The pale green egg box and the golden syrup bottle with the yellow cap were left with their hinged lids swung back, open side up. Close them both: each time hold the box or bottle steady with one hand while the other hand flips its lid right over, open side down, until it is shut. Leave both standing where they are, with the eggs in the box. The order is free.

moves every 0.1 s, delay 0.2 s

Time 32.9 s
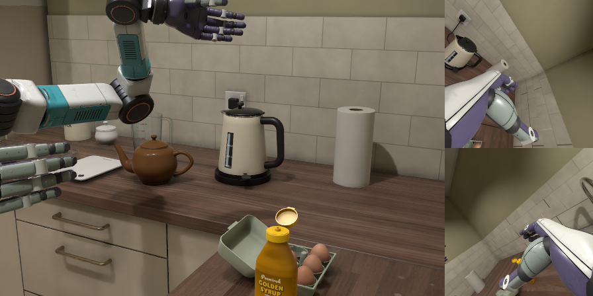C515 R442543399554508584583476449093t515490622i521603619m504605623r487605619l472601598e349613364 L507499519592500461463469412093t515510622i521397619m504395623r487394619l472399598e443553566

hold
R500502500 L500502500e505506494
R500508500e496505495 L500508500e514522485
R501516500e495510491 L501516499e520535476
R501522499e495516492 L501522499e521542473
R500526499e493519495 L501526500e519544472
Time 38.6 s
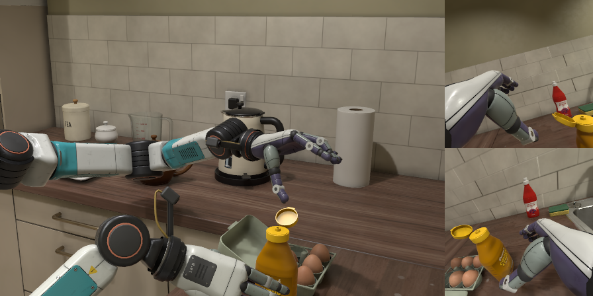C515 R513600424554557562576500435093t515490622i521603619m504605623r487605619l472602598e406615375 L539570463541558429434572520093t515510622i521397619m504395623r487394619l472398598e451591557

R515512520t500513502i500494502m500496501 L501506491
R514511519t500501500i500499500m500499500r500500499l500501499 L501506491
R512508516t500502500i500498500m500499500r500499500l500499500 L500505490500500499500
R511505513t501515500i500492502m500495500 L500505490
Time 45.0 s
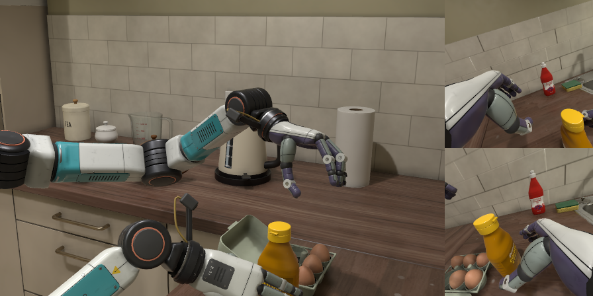C515 R518605430554558561576499435093t515490622i521603619m504605623r487605619l472600599e410614381 L542572456515582445418541539055t515487622i521418623m504416622r488414620l472413605e464587538

R470482497485493492500 L509514519498501503500t500501500m500499500l501502501e496500508
R469482501485493492500 L508513518498501503500l500499500
R470483506486493492500 L507512518498501503500
R472486512486493493500 L507512517498500503500
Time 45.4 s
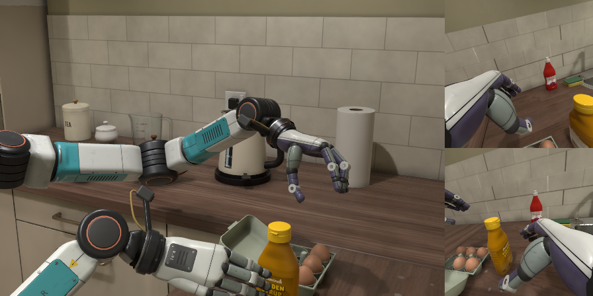C515 R503597427556564553580475446093t515490622i521604619m504605623r487605619l472601599e402613367 L547579466510581442416538539060t515490622i521415623m504415623r488414620l473414605e462588543

R473487517486493493500e497491490 L506513518498500503500
R475488521486493493500 L506512517498500502500
R479491524486493493500 L506511516498501502500
R483494528486493492500 L506512514498501503500
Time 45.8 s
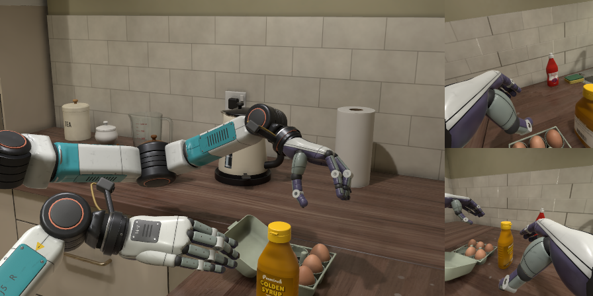C515 R491591434558568544581455462093t515490622i521604619m504605623r487605619l472601599e400610363 L550584474506579439415536538060t515490622i521415623m504415623r488414620l472413605e460590545

R485496530486493492500 L506512514498500503500
R488498531486493493500e511492508 L505512514499500502500
R491500533486493493500e513491510 L505512513499501502500
R493502533487494492500e514493513 L506512513498501503500
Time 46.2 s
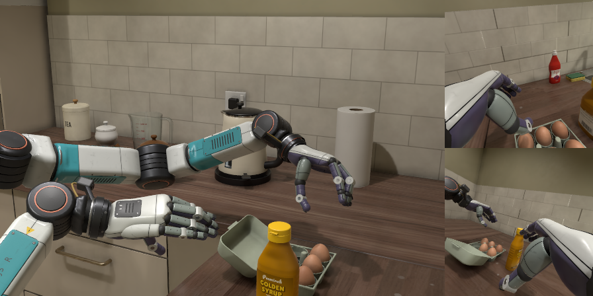C515 R485589445562570536578441480093t515490622i521604619m504605623r487605619l472601599e403609365 L552589479503578437414534538060t515490622i521415623m504415623r488414620l472413605e460591545

R495503533487494492500e514494515 L506512513498500503500
R498504534486493493500 L505512513499500502500
R500505534486493493500 L505513513499501502500
R501507533487493493500 L506514513498501503500
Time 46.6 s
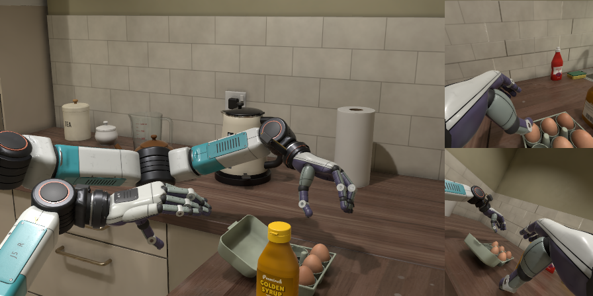C515 R483591461567569526571429504093t515490622i521604619m504605623r487605619l472601599e411604373 L555595486499576435413531538060t515490622i521415623m504415623r488414620l472413605e460593544

R503508532487493493500e512492517 L506515512498501503500
R504509532486494492500e513488518 L505515512498500502500
R505510531486494492500 L505515512498500502500
R507511531486493492500 L505515511499501503500
